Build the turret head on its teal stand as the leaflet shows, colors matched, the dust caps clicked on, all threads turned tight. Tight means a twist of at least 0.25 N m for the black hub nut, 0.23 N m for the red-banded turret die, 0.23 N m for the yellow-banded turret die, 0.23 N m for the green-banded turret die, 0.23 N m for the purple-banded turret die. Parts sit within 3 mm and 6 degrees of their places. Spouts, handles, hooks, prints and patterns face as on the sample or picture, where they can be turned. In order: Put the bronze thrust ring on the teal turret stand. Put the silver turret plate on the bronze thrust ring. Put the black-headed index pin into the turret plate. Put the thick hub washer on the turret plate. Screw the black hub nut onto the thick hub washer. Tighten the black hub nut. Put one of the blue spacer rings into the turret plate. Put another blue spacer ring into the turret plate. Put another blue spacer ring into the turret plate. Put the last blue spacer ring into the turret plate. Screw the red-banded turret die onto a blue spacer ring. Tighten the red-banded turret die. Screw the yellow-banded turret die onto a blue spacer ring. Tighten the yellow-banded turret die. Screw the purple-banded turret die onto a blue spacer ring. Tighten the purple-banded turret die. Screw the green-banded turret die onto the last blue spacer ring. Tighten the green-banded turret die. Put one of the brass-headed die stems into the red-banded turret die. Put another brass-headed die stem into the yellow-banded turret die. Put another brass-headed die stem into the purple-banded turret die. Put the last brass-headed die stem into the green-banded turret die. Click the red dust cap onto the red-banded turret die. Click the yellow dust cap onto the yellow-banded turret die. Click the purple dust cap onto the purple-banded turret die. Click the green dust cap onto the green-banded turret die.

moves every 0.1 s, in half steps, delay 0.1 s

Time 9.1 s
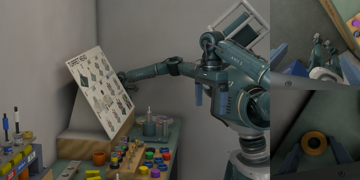C513 R486665819507600505562500422059e553592800 L562590590500600500451500587110e615569549

hold
hold
hold
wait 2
R500480500
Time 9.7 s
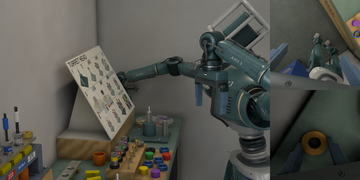C513 R486665819507600505562500422049e553592799 L562590590500600500451500587110e615569549

R502458500
R504430497
R506410499
R506398499
